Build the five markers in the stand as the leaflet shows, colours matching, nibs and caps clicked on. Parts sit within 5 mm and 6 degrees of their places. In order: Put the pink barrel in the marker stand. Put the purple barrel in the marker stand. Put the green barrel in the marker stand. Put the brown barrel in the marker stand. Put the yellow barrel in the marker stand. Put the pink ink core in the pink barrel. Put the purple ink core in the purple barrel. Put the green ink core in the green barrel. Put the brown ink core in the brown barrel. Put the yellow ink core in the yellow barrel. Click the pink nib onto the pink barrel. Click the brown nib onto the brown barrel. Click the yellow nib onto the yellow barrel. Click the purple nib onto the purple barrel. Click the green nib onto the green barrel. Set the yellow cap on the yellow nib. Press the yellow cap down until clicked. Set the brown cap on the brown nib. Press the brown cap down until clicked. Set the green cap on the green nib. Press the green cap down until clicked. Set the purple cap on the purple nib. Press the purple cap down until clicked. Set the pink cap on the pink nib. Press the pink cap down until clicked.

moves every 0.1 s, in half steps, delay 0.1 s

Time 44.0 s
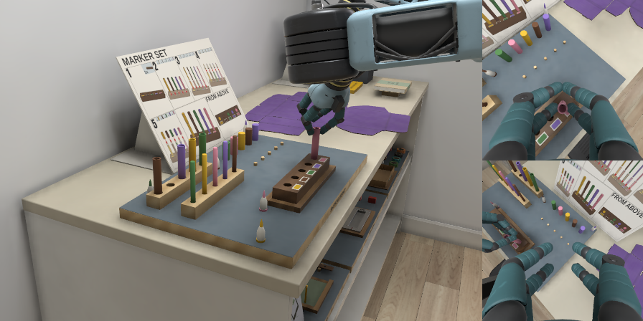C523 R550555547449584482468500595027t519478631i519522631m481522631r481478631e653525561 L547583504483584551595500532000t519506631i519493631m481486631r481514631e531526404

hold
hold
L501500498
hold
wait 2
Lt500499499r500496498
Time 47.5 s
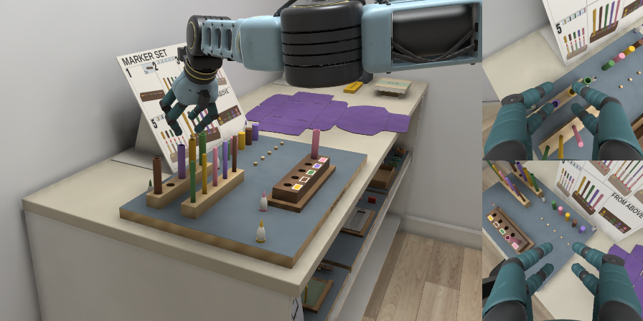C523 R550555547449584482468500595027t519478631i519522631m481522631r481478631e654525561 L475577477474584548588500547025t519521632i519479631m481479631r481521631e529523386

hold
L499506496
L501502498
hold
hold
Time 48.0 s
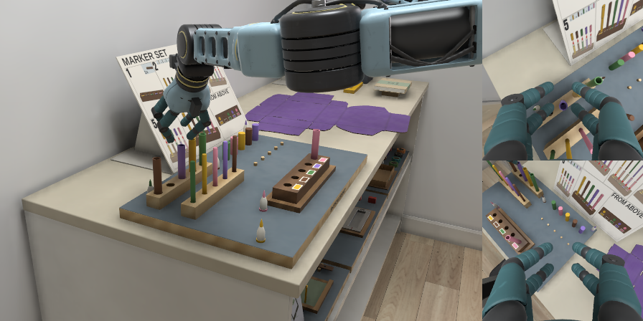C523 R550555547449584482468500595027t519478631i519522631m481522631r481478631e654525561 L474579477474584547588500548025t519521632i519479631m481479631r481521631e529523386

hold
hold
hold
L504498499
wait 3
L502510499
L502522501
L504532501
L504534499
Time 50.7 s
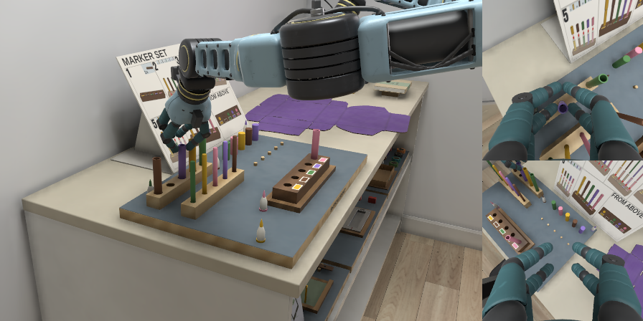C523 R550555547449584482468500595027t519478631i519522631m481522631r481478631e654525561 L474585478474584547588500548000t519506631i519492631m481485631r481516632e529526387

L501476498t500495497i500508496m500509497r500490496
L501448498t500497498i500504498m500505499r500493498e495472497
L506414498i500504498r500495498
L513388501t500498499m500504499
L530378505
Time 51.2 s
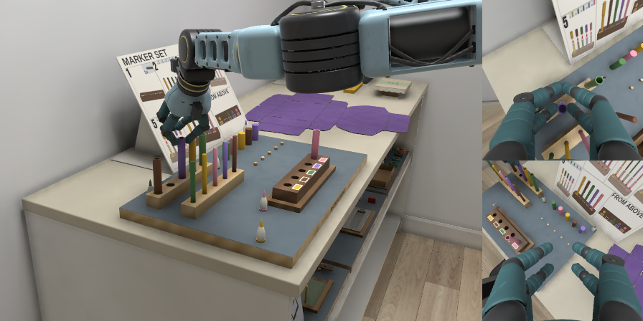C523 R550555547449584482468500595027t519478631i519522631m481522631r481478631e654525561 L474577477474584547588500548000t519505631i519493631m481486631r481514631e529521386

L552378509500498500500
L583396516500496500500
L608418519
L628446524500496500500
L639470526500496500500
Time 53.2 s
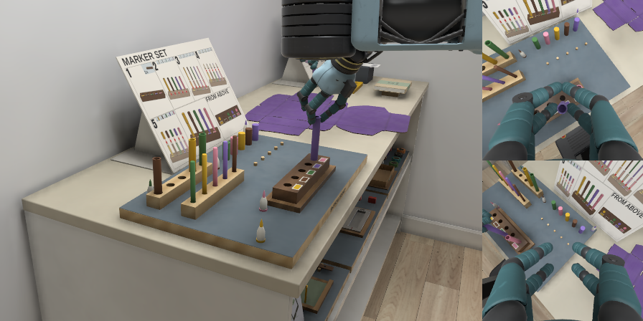C523 R550555547449584482468500595027t519478631i519522631m481522631r481478631e654525561 L544572491470584546583500555000t519505630i519492630m481486631r481514631e529517397

hold
hold
Lt500498499i500504498
hold
hold
Li500504499
L499498498i500503499
hold
L499498496
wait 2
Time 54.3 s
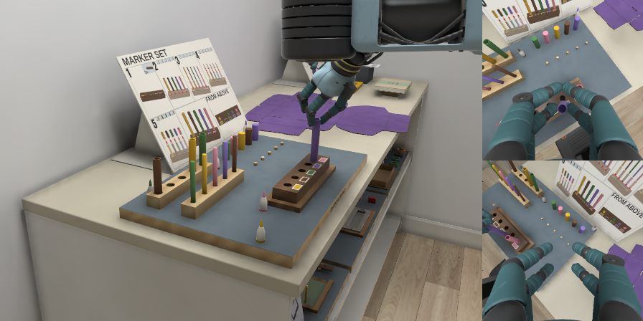C523 R550555547449584482468500595027t519478631i519522631m481522631r481478631e654525561 L544573491470584545583500555000t519505630i519492630m481486631r481514631e529517397

hold
L493502506
L487506514
L486510516
L491512513
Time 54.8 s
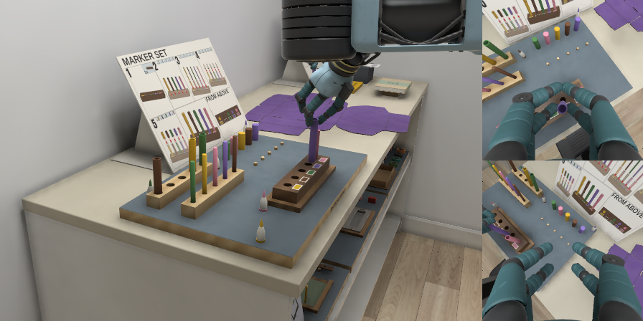C523 R550555547449584482468500595027t519478631i519522631m481522631r481478631e654525561 L542574493470584545583500555000t519505630i519492630m481486631r481514631e529518398

L495512505
L498512501
L499512498
L499512498
L501510498
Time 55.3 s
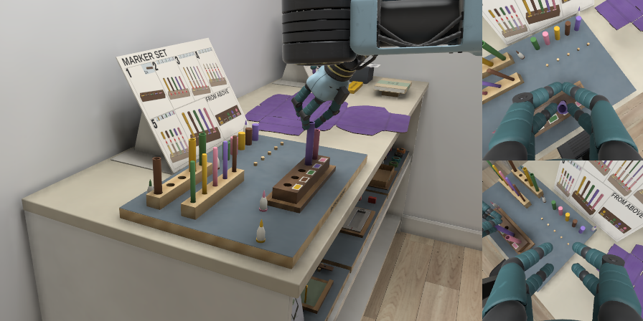C523 R550555547449584482468500595027t519478631i519522631m481522631r481478631e654525561 L542576494470584545583500555000t519505630i519492630m481486631r481514631e529519399

hold
L501502498
hold
hold
L501510498
L501520496
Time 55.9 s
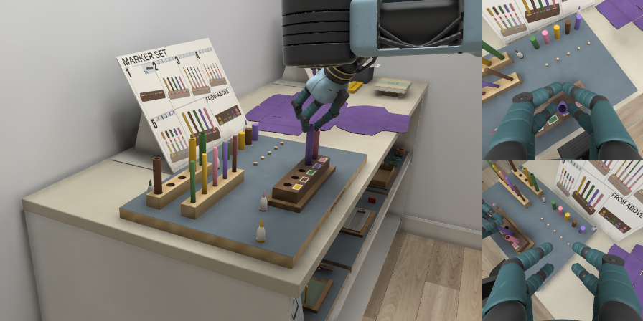C523 R550555547449584482468500595027t519478631i519522631m481522631r481478631e654525561 L542577494470584545583500555000t519505630i519492630m481486631r481514631e529520399

L501530496
L501530496
L501526496
L501518496
L501512498
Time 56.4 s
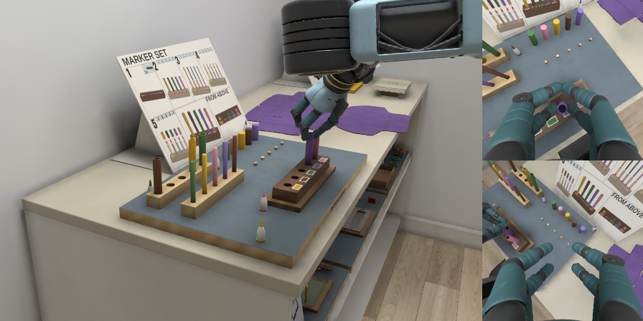C523 R550555547449584482468500595027t519478631i519522631m481522631r481478631e654525561 L542582494470584545583500555000t519505630i519492630m481486631r481514631e530522399

hold
hold
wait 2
Lt500503500i500499499m500502499r500498499
Lt500510501i500492501m500497500r500503500
Lt500514501i500487501m500494500r500507500
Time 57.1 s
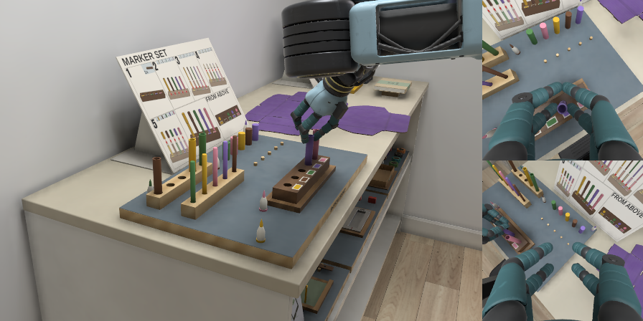C523 R550555547449584482468500595027t519478631i519522631m481522631r481478631e654525561 L542583494470584545583500555002t519509631i519491630m481485631r481514631e530523399

Lt500512500m500494500r500507500
Lt500507500
Lt500503500
hold
L499494496
L495476497500502500500
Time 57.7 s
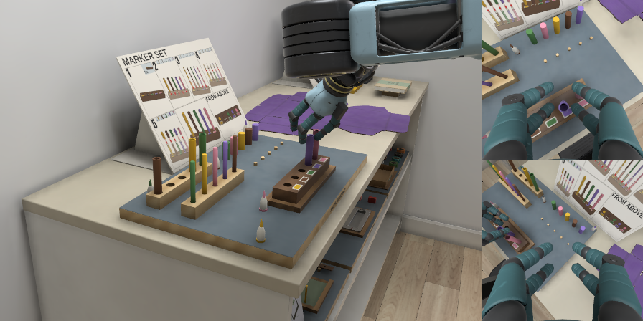C523 R550555547449584482468500595027t519478631i519522631m481522631r481478631e654525561 L542583494470584545583500555025t519521631i519479631m481479631r481521631e530523399

L483458498500504500500
L450448499500510500500
L415450500500518500500
L384460499500526500500
L366470500500530500500
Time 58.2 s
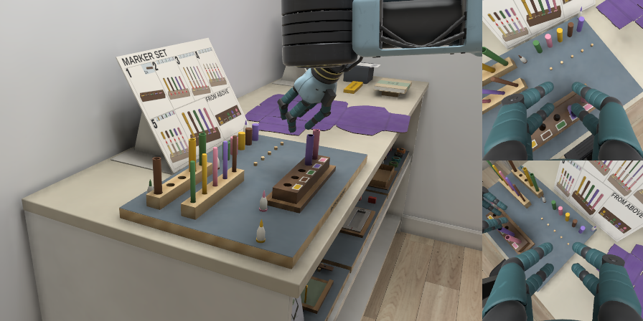C523 R550555547449584482468500595027t519478631i519522631m481522631r481478631e654525561 L529575494474584547588500547025t519521631i519479631m481479631r481521631e529518394

L355478501502532499500
L354484501502532499500
L354490501502534501500
L355496501502534501500
L362504501502532501500
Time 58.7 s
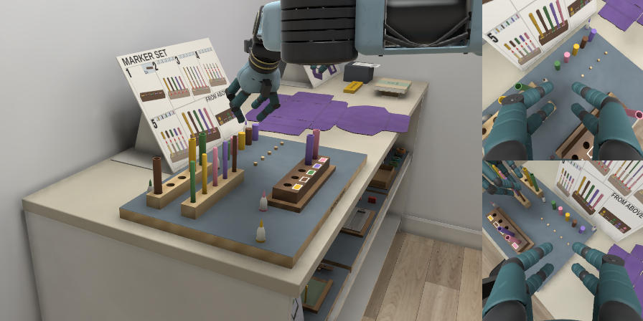C523 R550555547449584482468500595027t519478631i519522631m481522631r481478631e654525561 L502573496486584552596500526025t519521631i519479631m481479631r481521631e528518392

L372510501502528501500
L399522500502520501500
L425530499502514501500
L458530499
L481524497
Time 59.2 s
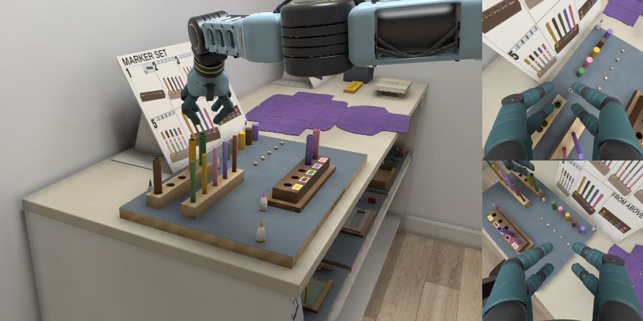C523 R550555547449584482468500595027t519478631i519522631m481522631r481478631e654525561 L484577496493584554599499515025t519521631i519479631m481479631r481521631e530523402

hold
hold
L501502498
hold
hold
hold
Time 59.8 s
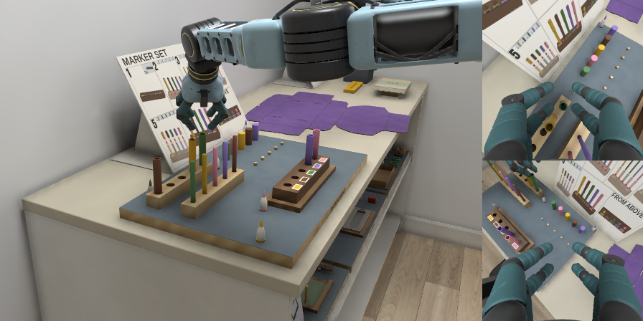C523 R550555547449584482468500595027t519478631i519522631m481522631r481478631e654525561 L484579496492584554599500515025t519521631i519479631m481479631r481521631e531524403

L505512497
L506524498
L506532498
L504532499
L503524497
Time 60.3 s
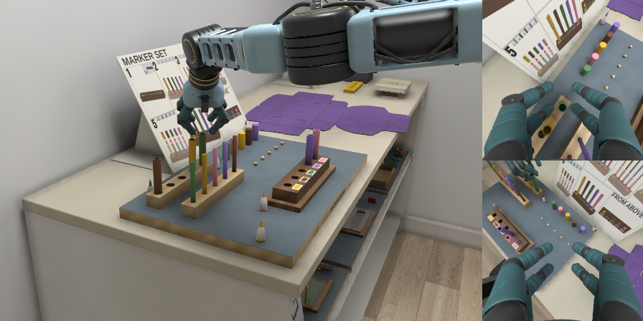C523 R550555547449584482468500595027t519478631i519522631m481522631r481478631e654525561 L484583497492584554599500515025t519521631i519479631m481479631r481521631e531526403

hold
hold
hold
hold
Lt500495500i500506500m500505500r500496500
hold
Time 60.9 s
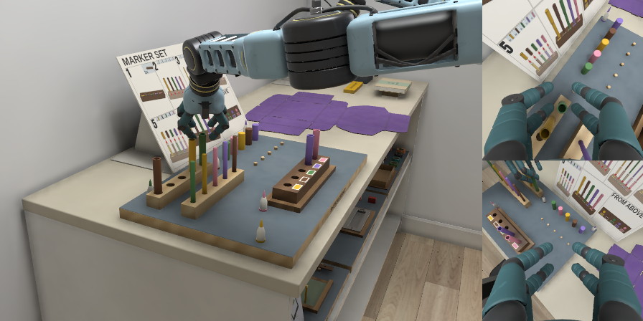C523 R550555547449584482468500595027t519478631i519522631m481522631r481478631e654525561 L484585496492584554599500515024t519520631i519480631m481480631r481521631e531526404

Lt500495500i500506500r500496500
Lt500495500i500506500m500505500r500496500
Lt500495500i500506500m500505500r500496500
Lt500495500i500506500m500505500r500496500
Lt500495500i500506500m500505500r500496500
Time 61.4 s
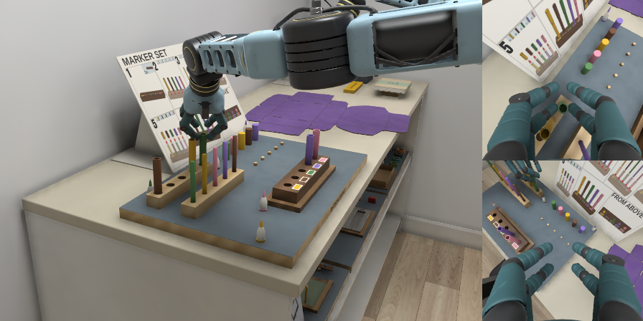C523 R550555547449584482468500595027t519478631i519522631m481522631r481478631e654525561 L484585497492584554599500515006t519512631i519489631m481486631r481516631e531526404

Lt500495500i500506500m500500499r500501500
Lt500495500i500505500m500499500
Lt500499499i500502499m500504499r500497499
L501496498t500496498i500507496m500511497r500490497
L501476498
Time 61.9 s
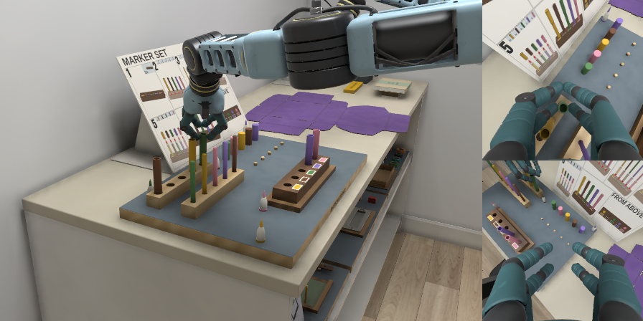C523 R550555547449584482468500595027t519478631i519522631m481522631r481478631e654525561 L484585496492584554599500515000t519507631i519494631m481488631r481515631e531526404

L503450497t500497498i500505497m500508497r500492497
L505416497t500498499i500503498m500506498r500494498
L509390496500498500500
L525376491500494500500
L546374486500490500500
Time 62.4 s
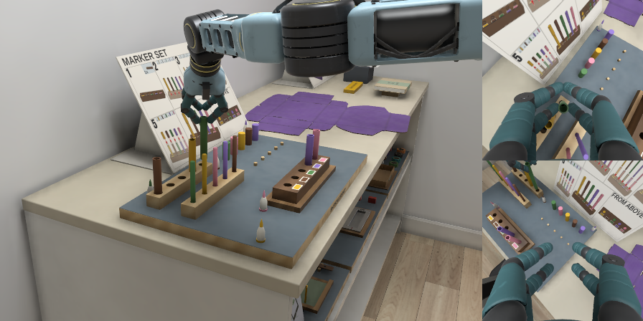C523 R550555547449584482468500595027t519478631i519522631m481522631r481478631e654525561 L485570496491584554599500516000t519507630i519494630m481488632r481515631e530520400

L575392478500482500500
L600416472500476500500e493440434
L621448466499472498500
L635478463499470498500
L641504461499470498500
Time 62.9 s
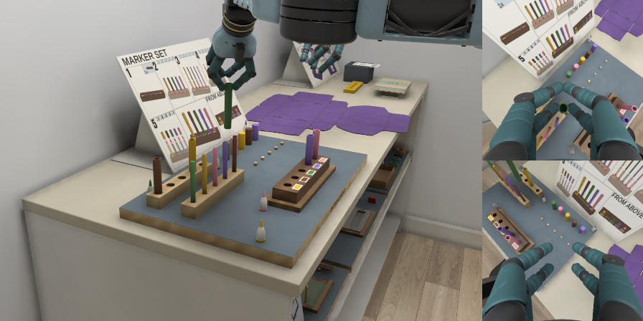C523 R550555547449584482468500595027t519478631i519522631m481522631r481478631e654524561 L505555491482584552595501532000t519507630i519494630m481488632r481515631e528509388

L641522461499468498500
L637538462499470498500
L633548465499470498500
L624556468499472498500
L610560471499476498500
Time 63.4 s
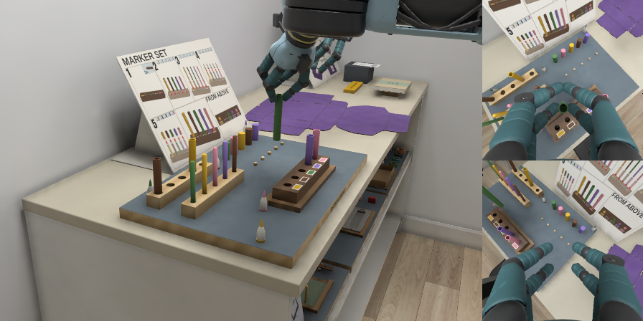C523 R550555547449584482468500595027t519478631i519522631m481522631r481478631e654524561 L530562484472584547586500550000t519507630i519494630m481488632r481515631e528509383

L585562476499484498500e497522521
Re498506501 L559558482e497520519
L536546488500496500500
L519534493
L507518496
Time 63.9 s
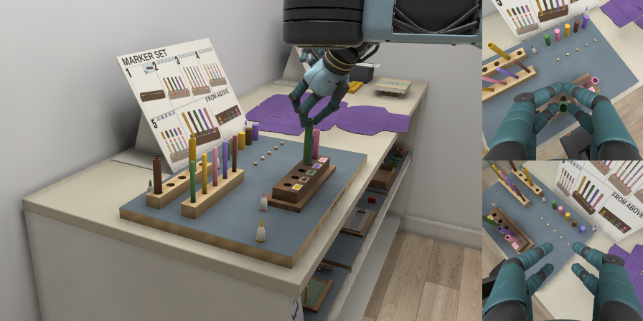C523 R550555547449584482468500595027t519478631i519522631m481522631r481478631e654525561 L539571481470584546583500555000t519507630i519494630m481488632r481515631e528512386

L503512497
hold
hold
hold
hold
L493502506
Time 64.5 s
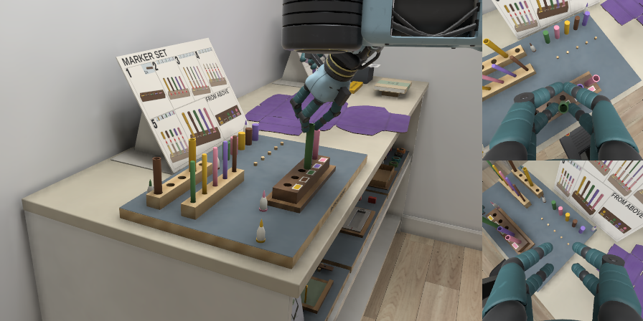C523 R550555547449584482468500595027t519478631i519522631m481522631r481478631e654525561 L540573481470584545583500555000t519507630i519494630m481488632r481515631e528513386

L489504513
L486508516
L489512513
L493514506
L498514501
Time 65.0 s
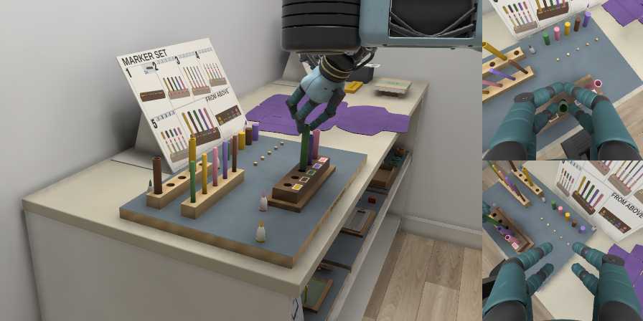C523 R550555547449584482468500595027t519478631i519522631m481522631r481478631e654525561 L537575484470584545583500555000t519507630i519494630m481488632r481515631e528514388

L501514498
L501512498
L501510498
hold
hold
